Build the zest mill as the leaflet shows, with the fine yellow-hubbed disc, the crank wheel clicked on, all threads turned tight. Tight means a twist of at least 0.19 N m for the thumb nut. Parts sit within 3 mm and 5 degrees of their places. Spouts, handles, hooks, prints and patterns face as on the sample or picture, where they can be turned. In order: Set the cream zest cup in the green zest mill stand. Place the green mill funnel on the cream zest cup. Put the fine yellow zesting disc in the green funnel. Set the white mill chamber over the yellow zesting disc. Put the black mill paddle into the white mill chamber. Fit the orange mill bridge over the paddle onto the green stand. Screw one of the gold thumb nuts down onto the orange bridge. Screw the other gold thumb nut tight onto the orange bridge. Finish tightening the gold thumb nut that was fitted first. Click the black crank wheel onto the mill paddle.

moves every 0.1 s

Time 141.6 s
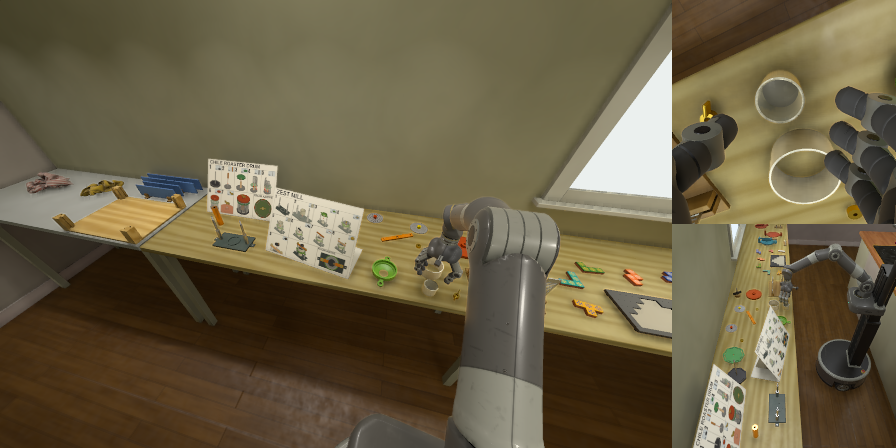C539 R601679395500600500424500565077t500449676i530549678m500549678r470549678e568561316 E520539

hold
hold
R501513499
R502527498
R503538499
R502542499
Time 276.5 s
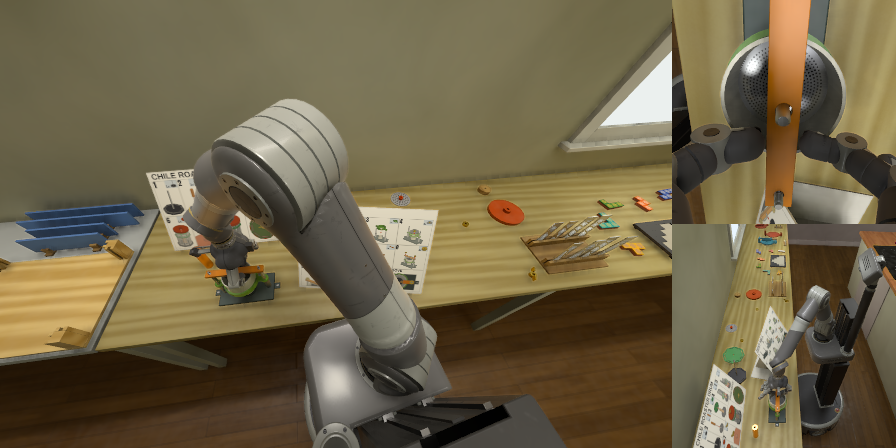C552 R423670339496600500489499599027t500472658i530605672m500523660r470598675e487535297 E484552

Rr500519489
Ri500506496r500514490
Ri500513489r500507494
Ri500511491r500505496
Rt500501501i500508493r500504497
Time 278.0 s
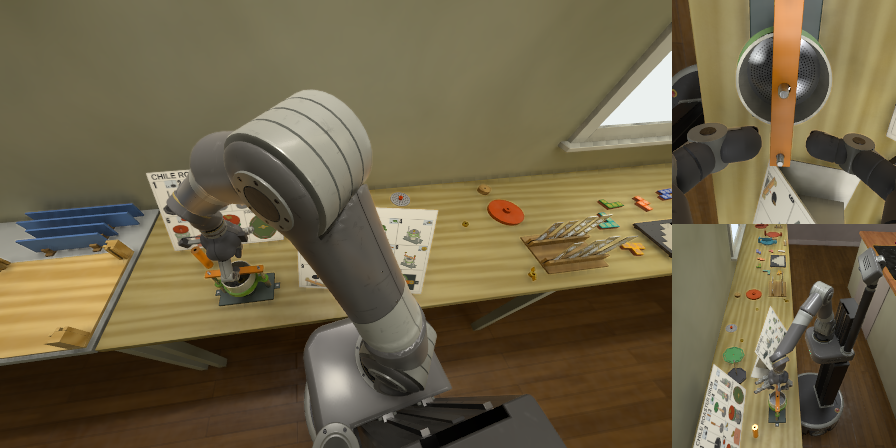C552 R423657339499600500489499599033t500471658i530624657m500527660r470624658e491532293 E484552

hold
hold
R500500500
hold
hold
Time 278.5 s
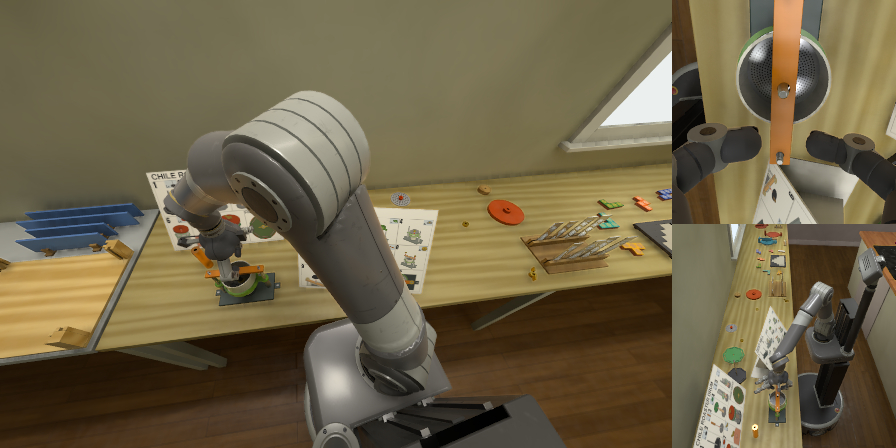C552 R423656339500600500489500599033t500471658i530624657m500527660r470623659e491532293 E484552

Rt500497503m500503503
Rt500486512m500516512
Rt500463520m500539519
Rt500449516m500548515
Rt500452505m500540505
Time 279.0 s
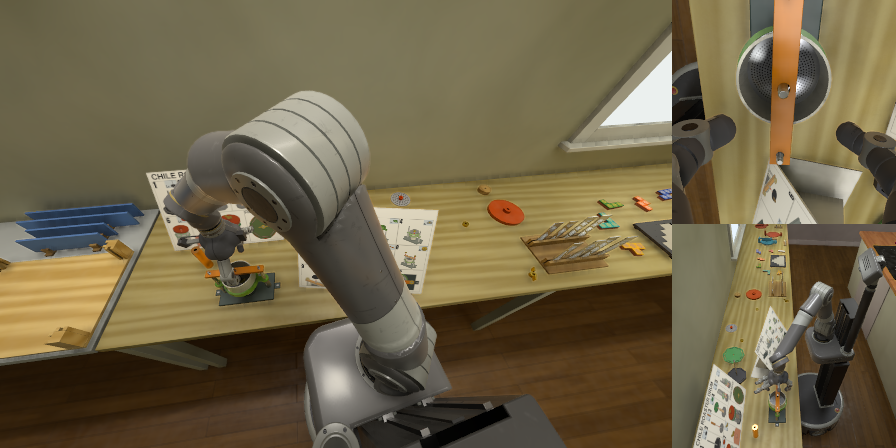C552 R423656339500600500489500599102t500438678i530624657m500564680r470623659e491532293 E484552

Rt500471498m500526498
Rt500485497m500514498
hold
hold
R510493509t500508500m500490500r500502498
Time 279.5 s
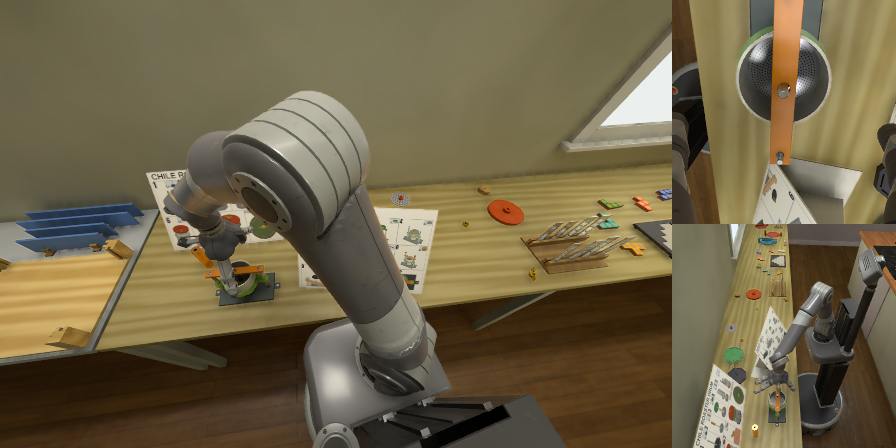C552 R423656339500600500489500599152t500407676i530624657m500591678r470623659e491532293 E484552

R520486519t500512500m500487500
R529481526t500510499m500490499
R534479530t500508498m500490499
R535477532t500507499m500489500
R535477532t500507500m500488500
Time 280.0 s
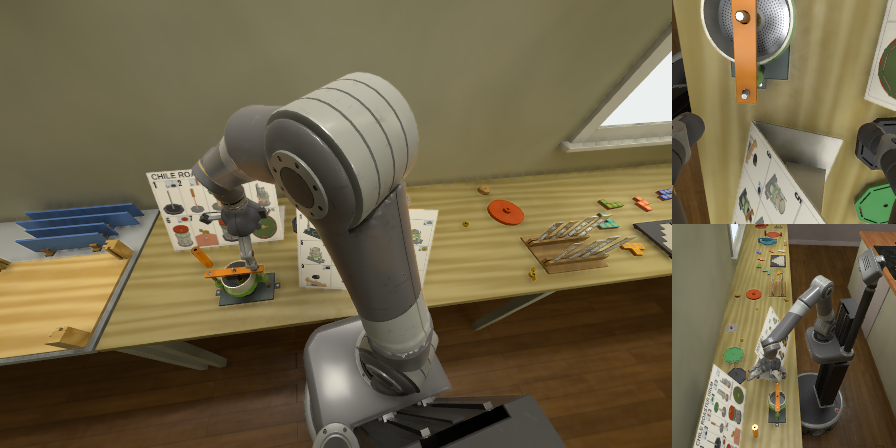C552 R439646353499600500489500599126t500422676i530624657m500572678r470622659e501528293 E484552

R536477531500500499500t500507500m500488500
R536477531t500507500m500488500
R536477530t500508500m500488500
R537477530t500508500m500488500
R538477529t500509500m500488500
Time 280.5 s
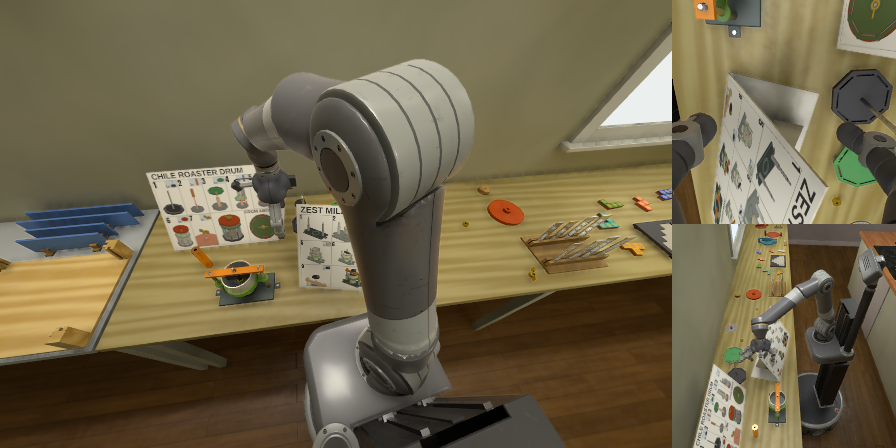C552 R459633369499600500489500599097t500433676i530624657m500553678r470622659e510526293 E484552

R538477528t500509500m500488500
R538477527t500510500m500488500
R539478527t500510500m500488500
R541480526t500510500m500488500
R542481525t500509500m500495500
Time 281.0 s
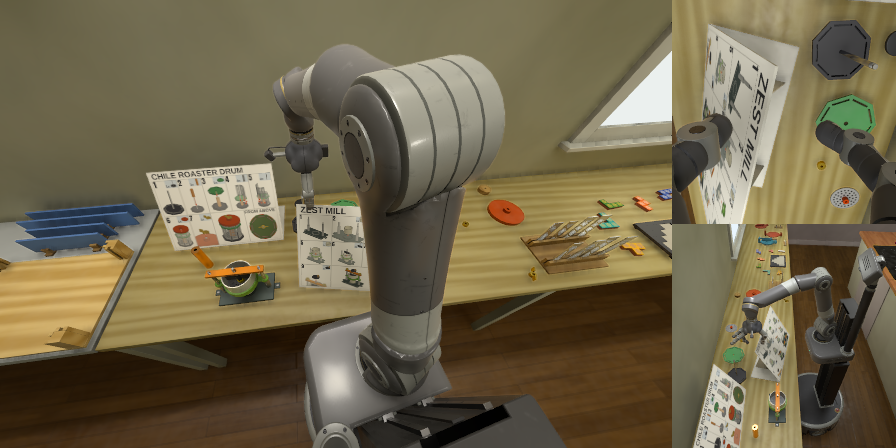C552 R482620384499600500489500599066t500446676i530624657m500535678r470622659e515525294 E484552

R543483524t500511500m500496500
R544487524t500512500m500498500
R546493523t500512500
R547499521t500512499
R548506520t500507498i500498502m500489497r500501499
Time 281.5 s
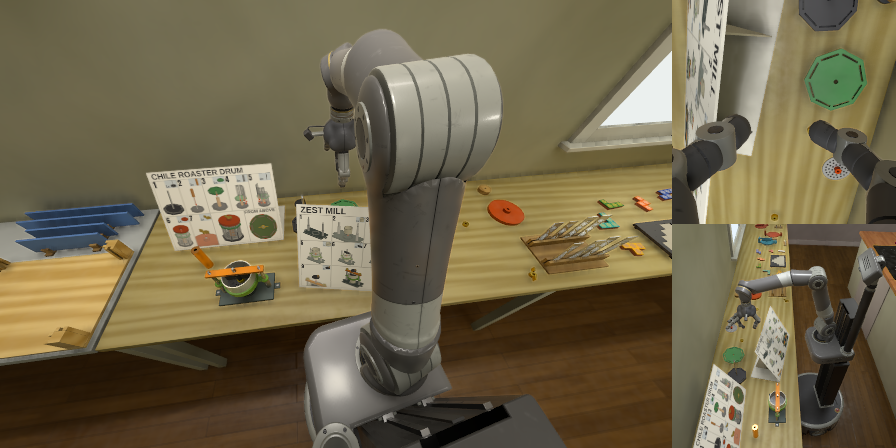C552 R507615397500600500489500599046t500462676i530624657m500531678r470622659e518527300 E484552

R548512519t500504500i500501500m500499500r500502498
R546517517t500506499i500499501m500493498r500502498e500506517
R546520514t500502500i500501499m500505501r500504496
R545522512t500501500
R546524512
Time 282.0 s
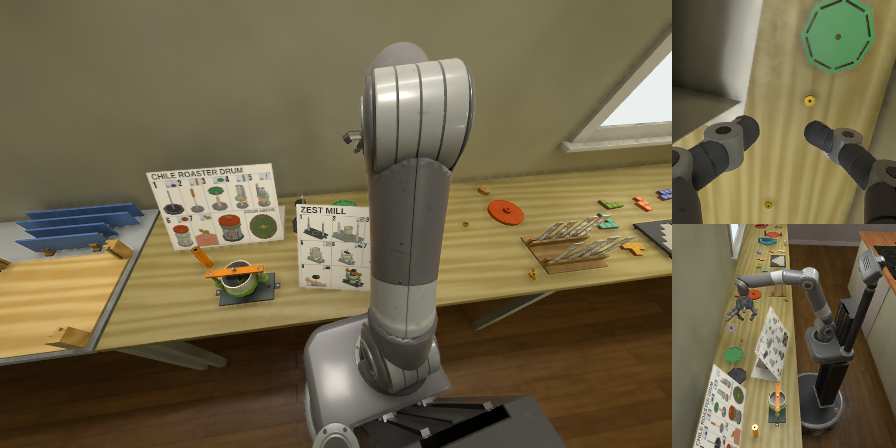C552 R534624405500600500489500599038t500467675i530623659m500529677r470621660e520530311 E484552

R546524511r500503497
R545524510
R545524508
R546525507
R547525506r500503497
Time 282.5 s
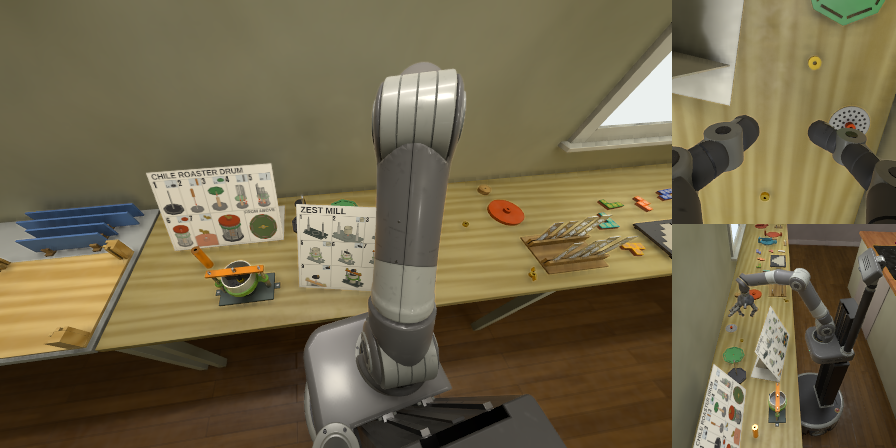C552 R560638410500600500489500599040t500467675i530623659m500531678r470621661e526536323 E484552

R546524505
R546524504
R546524504r500503497
R547524503
R546524502r500503497
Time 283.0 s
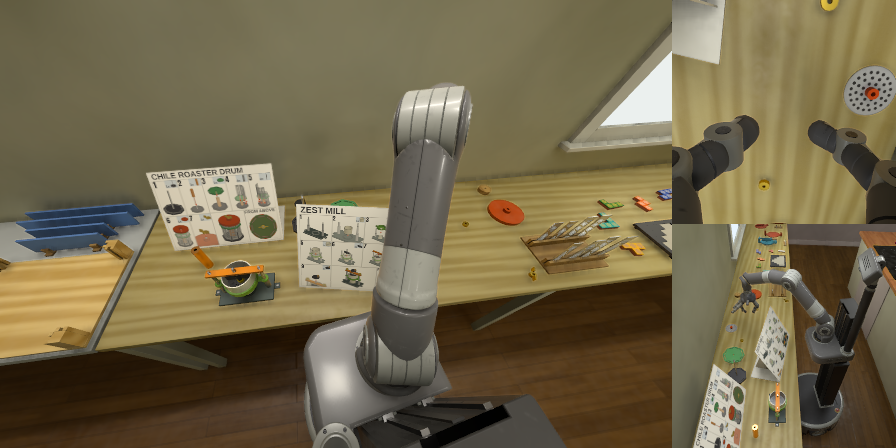C552 R586652412500600500489500599040t500467675i530623659m500531678r470618662e538545335 E484552

R546525501r500503497
R546525501r500503497
R547524500
R546524499
R546524499
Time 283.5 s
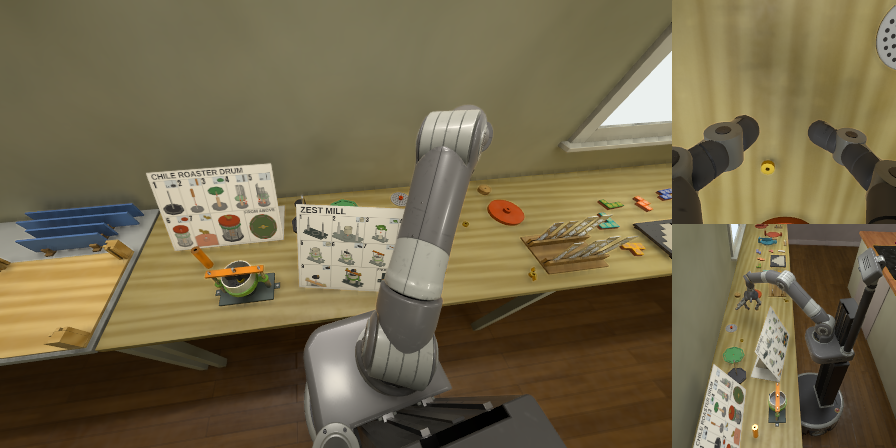C552 R612666412499600500489500599040t500467675i530623659m500531678r470616665e553558343 E484552

R547524499r500506495
R547525499
R546525498e528531508
R546524498r500505496
R544523498r500505496
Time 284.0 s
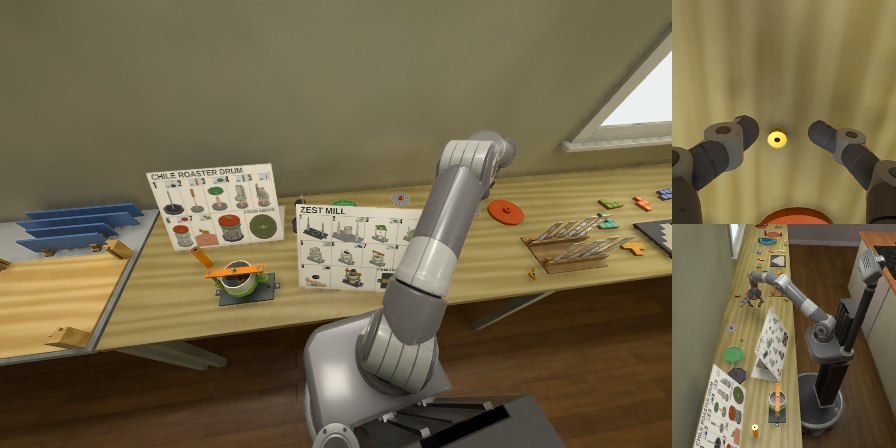C552 R638680410499600500489500599040t500467675i530623659m500531678r470619662e571576348 E484552

R537520498r500505496
R527514499r500504496
R514507500
Rr500503497
hold
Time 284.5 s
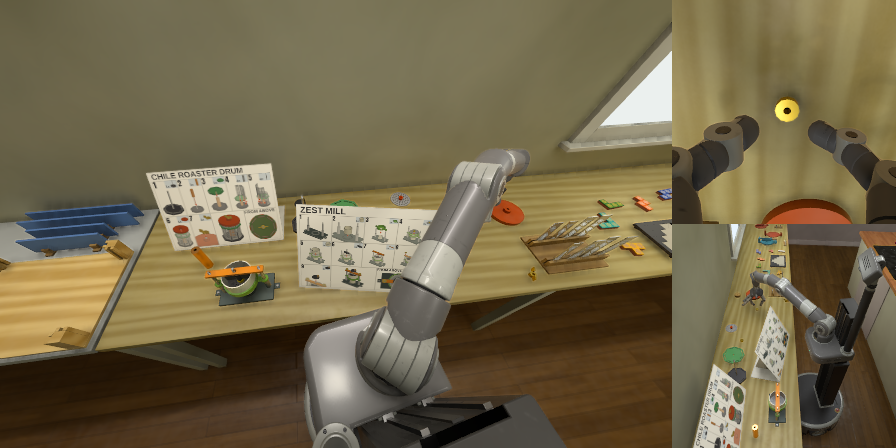C552 R651687410500600500489500599040t500467675i530623659m500531678r470621660e580587347 E484552

Rr500505496
R500501500
R501508502r500502498
R502516503
R503524503
